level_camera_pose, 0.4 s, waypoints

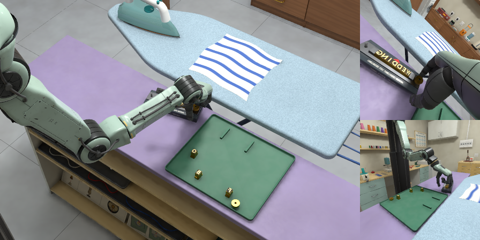R 43 1354 1195, 0 100 0, 38 0 92, 36, tips 20 20 149, 20 96 150, 7 53 89, -13 49 80. Camera 1408, -1 76 65, 100 1 0
R511838549500600500538500592036t500500500i500500500m500500500r500500500

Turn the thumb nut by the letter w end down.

R511839542500600500539500592033i500494499r500500499
